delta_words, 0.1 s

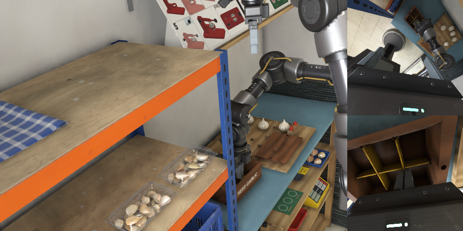R 151 922 1227, 0 100 0, 64 0 77, 2. L 199 348 1103, 0 100 0, 17 0 99, 110. Base. Camera 1811, -6 45 89, 99 12 0

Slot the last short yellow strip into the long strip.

R right 0 tipaway 0 open 16 L right 0 B500500500
